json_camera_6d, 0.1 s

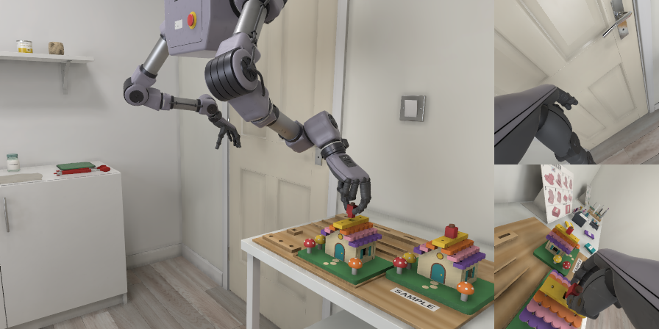R 269 109 962, -2 98 19, 59 16 -79, 16, tips 15 32 124, 22 63 125, 5 63 124, -12 43 56, -28 40 51. L -88 -86 1751, -2 98 19, -80 10 -59, 96, tips 15 12 123, 26 -105 124, 5 -106 125, -16 -106 122, -40 -102 103. Base. Camera 1237, 1 -98 -18
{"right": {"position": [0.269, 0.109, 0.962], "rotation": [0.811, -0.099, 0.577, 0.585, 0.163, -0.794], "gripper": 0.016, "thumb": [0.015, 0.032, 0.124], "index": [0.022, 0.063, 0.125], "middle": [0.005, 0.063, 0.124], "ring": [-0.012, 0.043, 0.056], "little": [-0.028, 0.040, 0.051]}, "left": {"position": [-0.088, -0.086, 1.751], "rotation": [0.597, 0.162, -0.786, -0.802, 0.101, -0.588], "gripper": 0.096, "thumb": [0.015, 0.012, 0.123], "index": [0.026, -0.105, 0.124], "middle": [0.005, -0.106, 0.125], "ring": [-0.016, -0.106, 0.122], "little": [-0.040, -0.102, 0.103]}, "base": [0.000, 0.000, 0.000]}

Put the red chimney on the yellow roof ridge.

{"right": {"position": [0.269, 0.110, 0.964], "rotation": [0.811, -0.095, 0.578, 0.586, 0.144, -0.798], "gripper": 0.001, "thumb": [0.017, 0.043, 0.120], "index": [0.021, 0.058, 0.123], "middle": [0.005, 0.057, 0.122], "ring": [-0.012, 0.042, 0.056], "little": [-0.028, 0.040, 0.051]}, "left": {"position": [-0.088, -0.086, 1.751], "rotation": [0.597, 0.162, -0.786, -0.802, 0.101, -0.588], "gripper": 0.096, "thumb": [0.015, 0.012, 0.123], "index": [0.026, -0.105, 0.124], "middle": [0.005, -0.106, 0.125], "ring": [-0.016, -0.106, 0.122], "little": [-0.040, -0.102, 0.103]}, "base": [0.000, 0.000, 0.000]}
